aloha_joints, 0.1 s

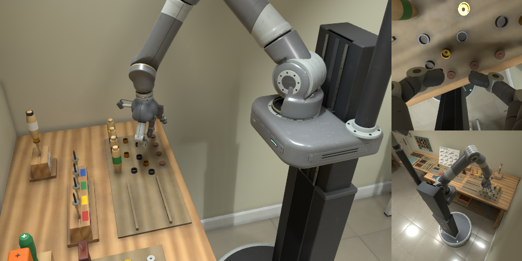R joints 57 43 21 112 -39 33 97, 447 -318 957, 1 -1 -100, -51 -86 1, 34, tips 0 -30 158, 30 124 158, 0 27 160, -30 125 157. Torso joints 916. Base. Camera 631 819 1721, -26 -80 -54, -95 31 1
[0.991, 0.754, 0.363, 1.958, -0.680, 0.584, 1.700, 0.22, 0.000, -0.030, 0.158, 0.030, 0.124, 0.158, 0.000, 0.027, 0.160, -0.030, 0.125, 0.157, 0.916, 0.000, 0.000, 0.000]

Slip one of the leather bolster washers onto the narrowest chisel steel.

[0.974, 0.760, 0.312, 1.966, -0.633, 0.546, 1.817, 0.22, 0.000, -0.029, 0.158, 0.030, 0.125, 0.157, 0.000, 0.027, 0.160, -0.030, 0.125, 0.158, 0.916, 0.000, 0.000, -0.001]
